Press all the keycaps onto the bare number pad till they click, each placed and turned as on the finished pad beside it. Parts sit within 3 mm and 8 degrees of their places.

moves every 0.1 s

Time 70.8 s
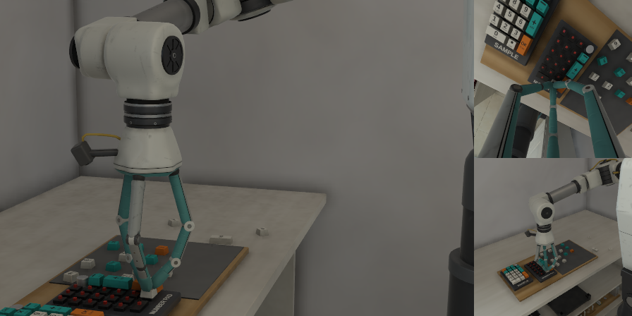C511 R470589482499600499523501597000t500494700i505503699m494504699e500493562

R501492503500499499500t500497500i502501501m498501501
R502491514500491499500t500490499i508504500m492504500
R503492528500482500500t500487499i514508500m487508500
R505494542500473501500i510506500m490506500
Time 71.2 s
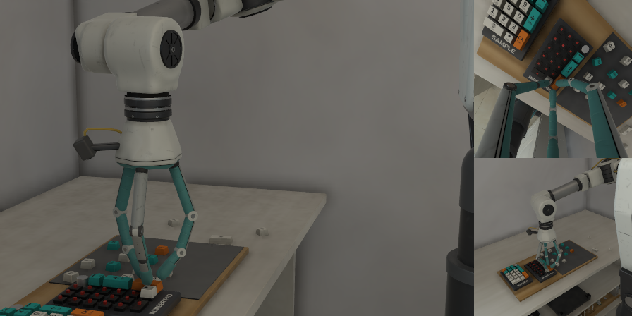C511 R470587487500600500511500599021t500483699i515508700m485508699e502492566

R506497552500467500500i505503500m495503500
R506499558500464500500
R506501558501464500500
R505509551501468500500
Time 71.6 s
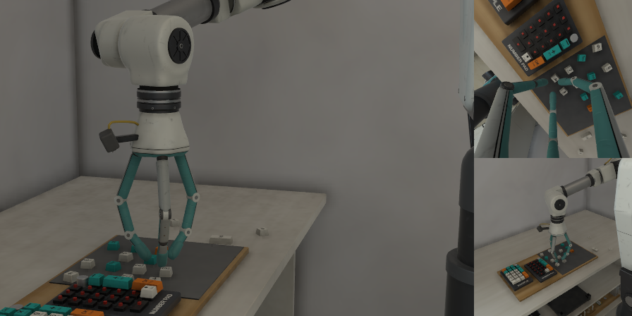C511 R471587506500600499473501596026t500481699i517510699m483510699e511488579

R504518540501473500500
R503518525500482500500
hold
hold
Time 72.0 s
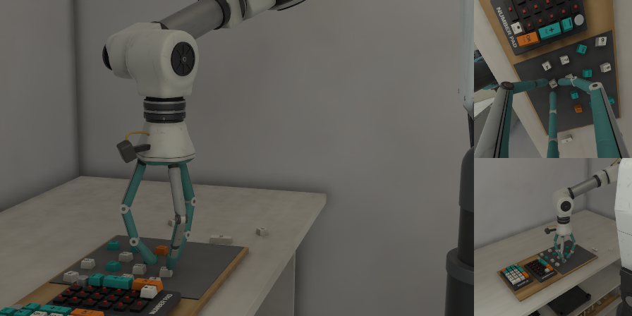C511 R472592514500600499455501589026t500481699i517510699m483510699e517488584

hold
R500499499501500500500
hold
hold
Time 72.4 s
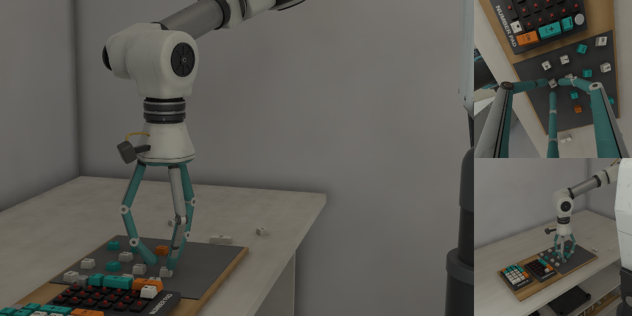C511 R472592514500600500455500589026t500481699i517510699m483510699e517488584

R501499499
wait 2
R501504499500501500500
R501508499
R501510499
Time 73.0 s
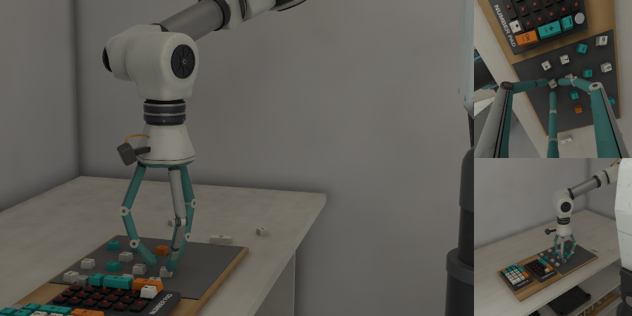C511 R472594514500600500455500590026t500481699i517510699m483510699e517489584

R501507499
hold
R500501499
hold
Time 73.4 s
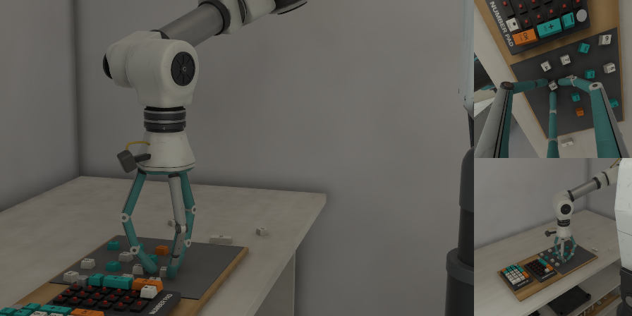C511 R472596514500600500456500590026t500481699i517510699m483510699e517490584

Rt500505500i496498500m504498500
hold
Rt500505500i496498500m504498500
Rt500501500
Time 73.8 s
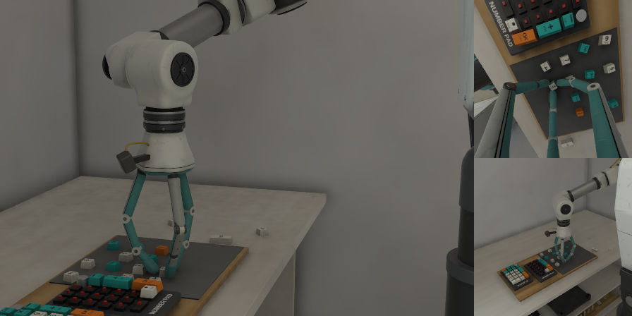C511 R472596514500600500456500590018t500485700i513508699m486508700e517490584

Rt500505498i494496498m507496498
Rt500505498m507495497
Rt500506498i494496497
Ri495497498
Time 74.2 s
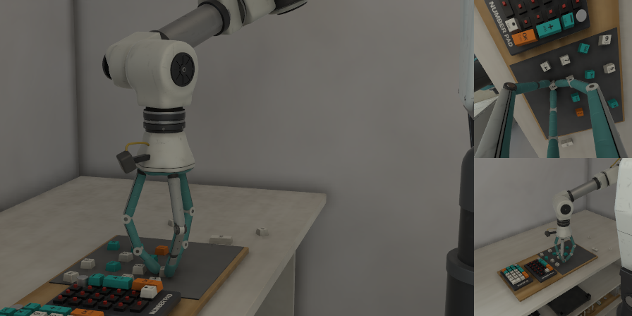C511 R472596514500600500456500590014t500486699i511506699m488508699e517490584

hold
Ri496498499m506495498
hold
hold
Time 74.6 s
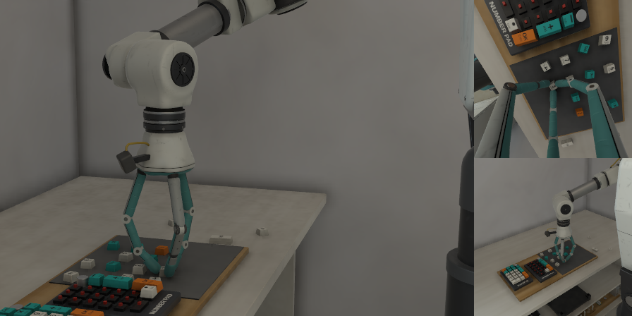C511 R472596514500600500456500590014t500487699i511506699m488508699e517490584

R501488499e501492503
R501479498e501487504
R499476494
R498480486501501499500
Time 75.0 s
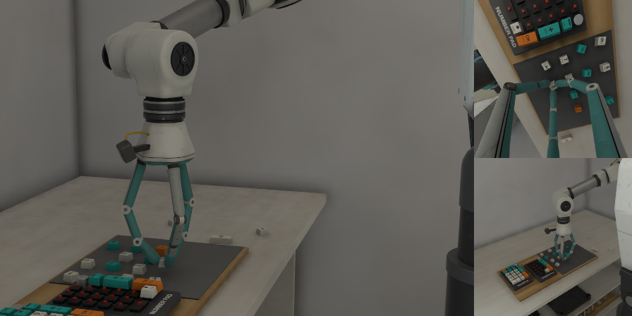C511 R472591514500600500456500590014t500487699i511506699m488508699e517487584

R493484470504505497500
R488486454508509493500i495498499m505494498
R482490438512513491500
R480494429515515490500
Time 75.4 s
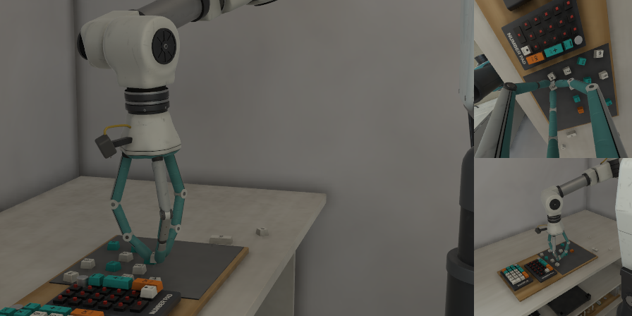C511 R469587503506600506463497593014t500487699i510506699m487507699e505487572

R482499432515514491500
R486503442513512493500
R492503462509508496500
hold
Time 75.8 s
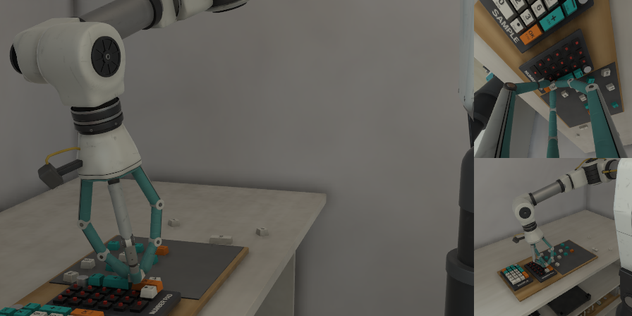C511 R464587484517597519475485596014t500487699i510506699m487507699e491490546

hold
hold
hold
Ri497497498m507495497
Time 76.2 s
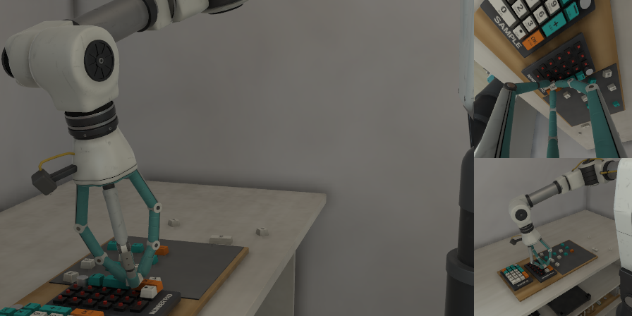C511 R464587483517596521476484596014t500487699i510506699m487507699e490490544

hold
hold
hold
R500503498502495501500
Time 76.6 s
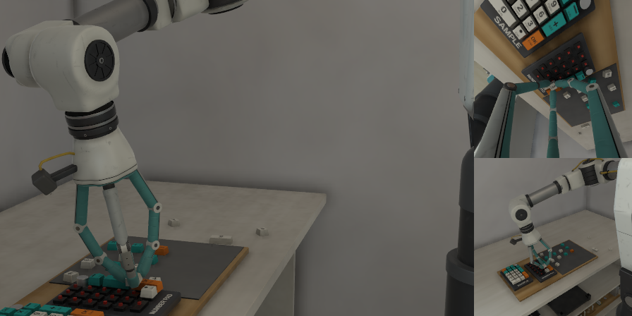C511 R464587483517596521476484596014t500487699i511506698m488507699e490490544

R500507496504492501500
R500508496504492501500
R500507497
R500505498503498499500
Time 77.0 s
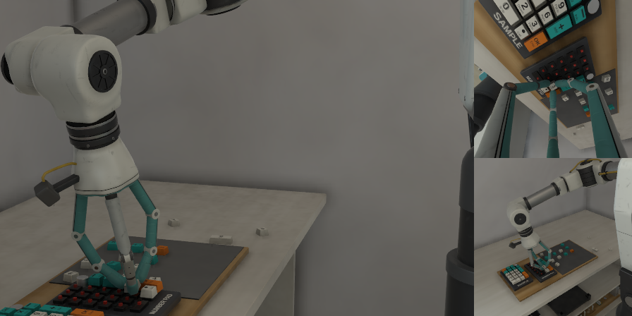C511 R464590483515596525470480593014t500487699i511506698m488507699e489491540

R501503499505499498500t500504499i497498499m504496498
R501501498t500501500i499499500m501499500
Rt500499500i501500500m500501500
R501499499501500499500t500498500i502501500m499500500
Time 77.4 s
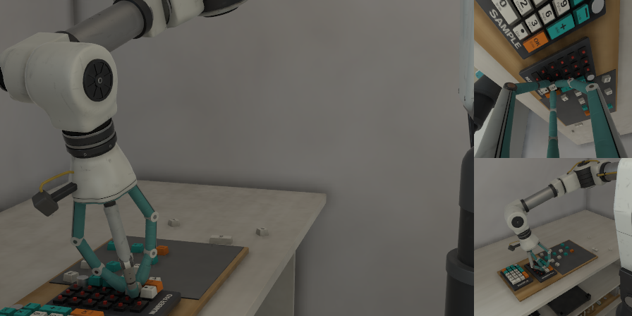C511 R464591483516594529468477592014t500487699i510506699m487508699e489491537

Rt500497500i503501500m499501500
Rt500497500i503502500m498501500
hold
Ri501501500m497502500
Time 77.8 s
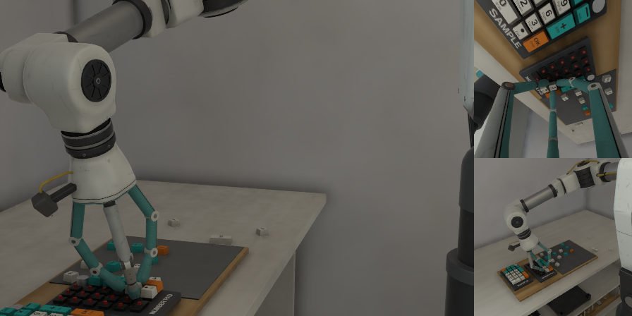C511 R464591483517594529468477592020t500483699i514508699m486508699e489491537

R500499499
Ri501500500m499501500
Rt500499500i501501500
hold
Ri501501501
hold
R501499499
R501495499i501500500
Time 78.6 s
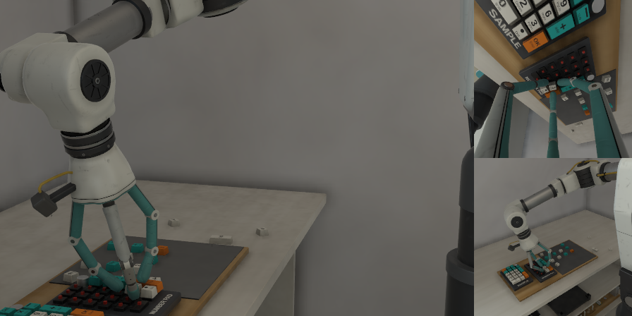C511 R464591483517594529468477592023t500482699i515509699m484510699e489491537

R501489499
R502486501496502504500t500504500i496498500m503498500
R504489503489507509500t500509500i496498500m508495500
R506494506482511514500t500505500
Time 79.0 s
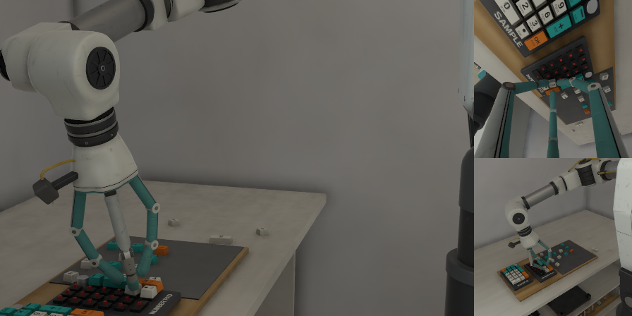C511 R464588483514596525471479593017t500486699i513508699m487508699e489489541

R507497508477514516500t500504500i496498500m503498500
R507499507479513514500t500502500i496498500m502499500
Ri496498500
R503501500493504504500t500502500i496498499m505497499
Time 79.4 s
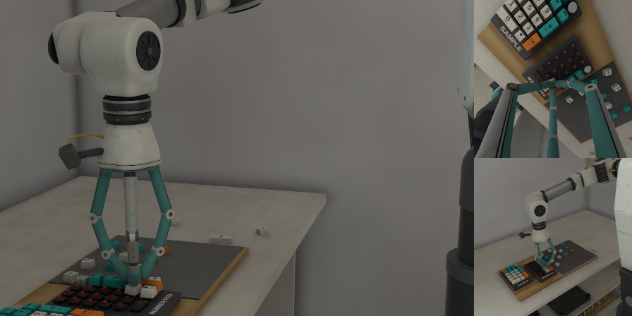C511 R465588484501600502486498599007t500491699i509505699m492505699e498490561

R500502498i499499500m501499500
R500503498t500503500i496497499m503498499
R501502499t500500501i501500501m498501501
R501501499500497500500
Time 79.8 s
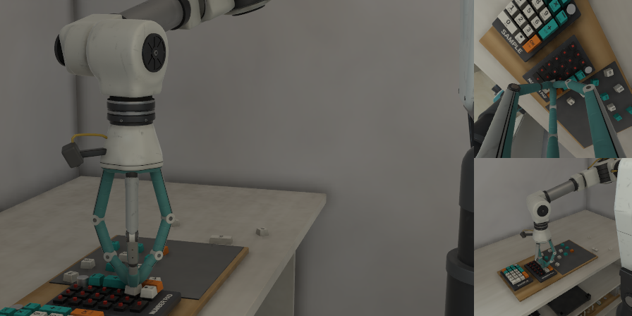C511 R465588484500600500487500599001t500493699i506503699m494504698e499491562

R501500499500491500500
R501500499500485500500t500499500
R501500499500481500500i501501500
R501500499500480500500t500498500
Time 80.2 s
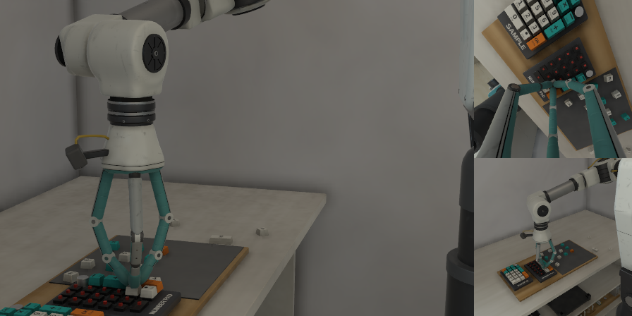C511 R465589484500600500474500597003t500492699i507504699m493504699e499490562

R501500499500479500500
R501499499500483500500t500499500
R500499499500489500500t500501500
R500497499t500501500i501501501
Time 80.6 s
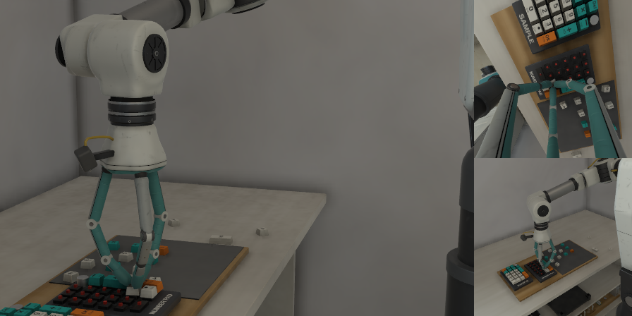C511 R465589484500600500456500590005t500490700i507505699m493504699e499490562

R500494499e499495500
R501492499t500496500i504502500m496503500e499493501
R501493499m496502500
Rt500495500i504502500m496502500
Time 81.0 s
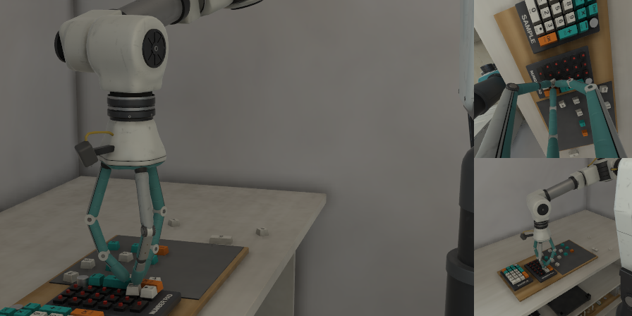C511 R465587484500600500455500589011t500488700i510506699m490506699e498488562

Rt500493500i506503500m494503500
hold
hold
hold
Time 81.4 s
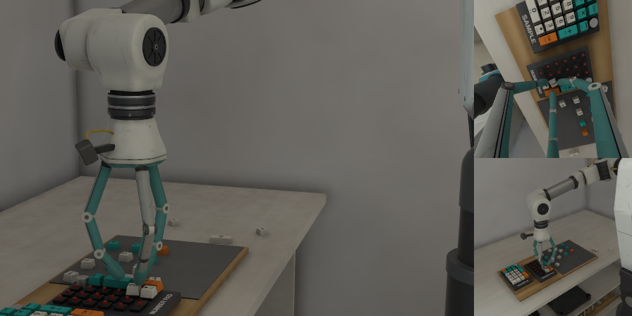C511 R465587484500600500455500589025t500481700i516509700m484509699e498488562

hold
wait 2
R501499499501496500500t500505500i496498500m505497500
R501499499501492500500m508495500
R500500499501490500500t500505500i496498500m504498500
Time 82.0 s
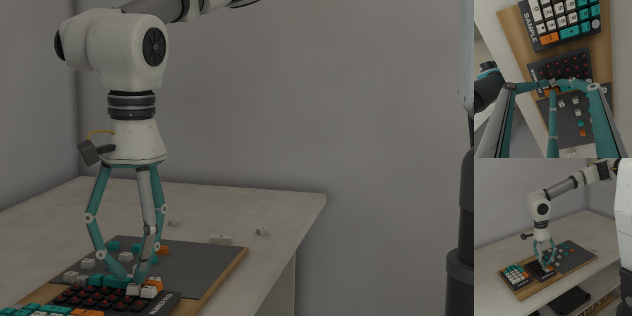C511 R465587484500600500451500587015t500486700i513508700m489506699e498488562

R500501499500490500500t500505500i496497500m504498500
R500502499500493500500t500505500i496497500m502499500
R501502499t500501500i499499500m501499500
R501503499500498500500t500505498i493497498m507496498
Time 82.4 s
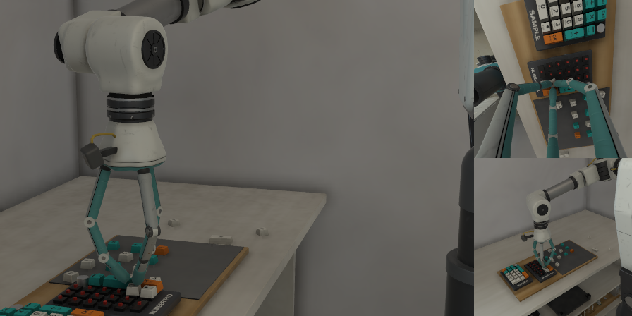C511 R465588484500600500444500583008t500490700i510505699m491505699e498488561

R501504499t500501500i498499500m501500500
Rt500505499i494497498m505497498
R501501499500501500500t500499501i501501501m498501501
R501500499500507500500m498501501
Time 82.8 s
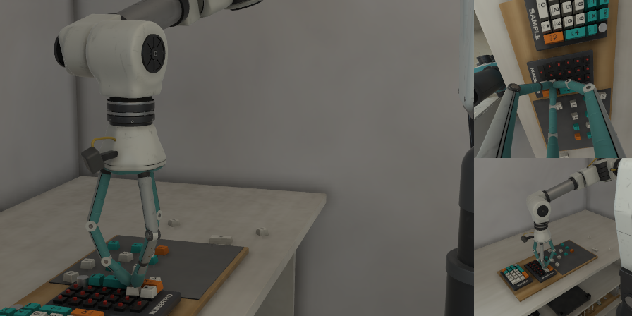C511 R465589484500600500444500583001t500493699i506504699m494503699e498488561

R501499499500513500500i502501501
R501499499500519500500
R501499499500520500500t500499500
R501500499500515500500
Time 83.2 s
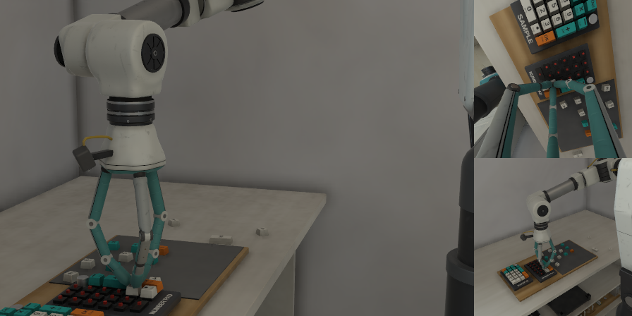C511 R465589484500600500461500592004t500491699i507504699m493504699e498489562

R501499499
R501496499
R501493499t500497500i503502500m496502500
R500492499t500496500i504502500m496502500
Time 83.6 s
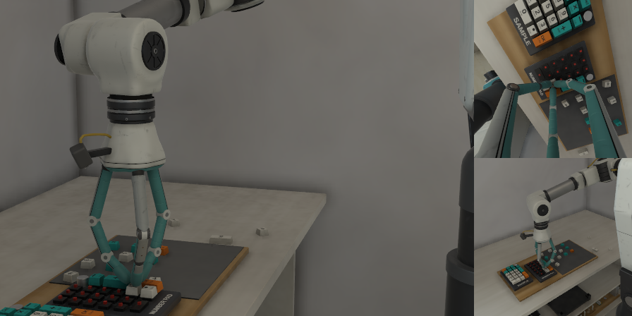C511 R465588484500600500465500594008t500489699i509505699m491505699e499489562

Ri503502500
R500496499
Rt500497500i502501500m498501500
Rt500494500i505503500m495503500
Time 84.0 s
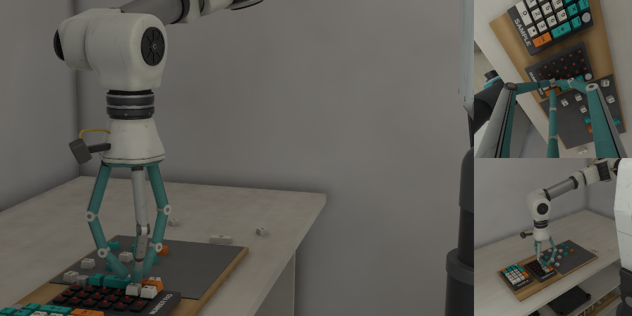C511 R465587484500600500465500594015t500486699i512507699m488507700e499488562

Ri505503500
hold
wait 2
Rt500503500i497498500m503499500
Rt500505500i496497500m505497500
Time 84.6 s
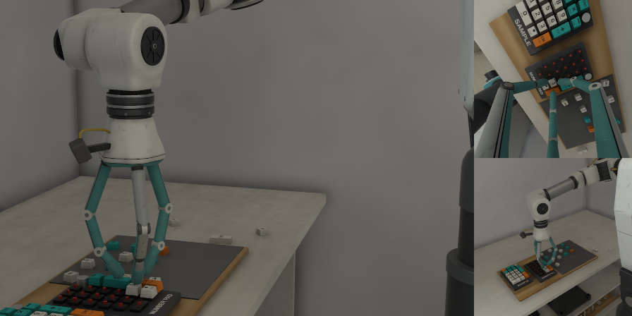C511 R465586484500600500465500594023t500482699i516509700m484509700e499488562

R502501498i496497500
R502502498t500505500i496498500m504497500
R502503498t500505500i495498500m504497500
R501504499t500505500i495498500m505498500
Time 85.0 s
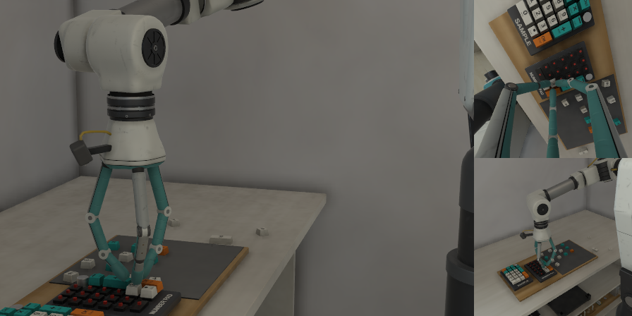C511 R465587484500600500465500594010t500489699i510506700m490505700e499489562

R501506499t500505500i496497500m505498500
R500509499t500505500i496497500m505498500
R500513499t500505500i496497500m504497500
R501516499t500504500i496498500m504498500
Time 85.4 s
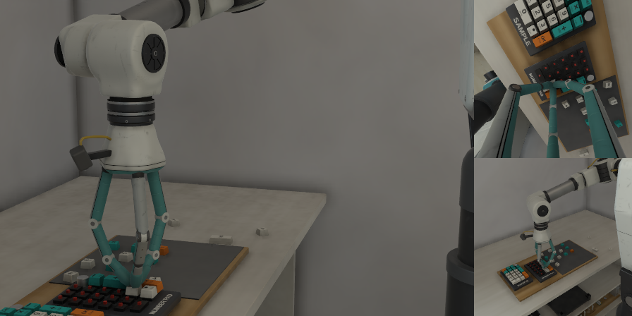C511 R465589483500600500465500594000t500494699i506503699m495503699e498490561

R501517500501501500500t500504498i494497498m506496498
Rt500510496i488492495m512492495
Rt500514494i482489492m518489492
hold
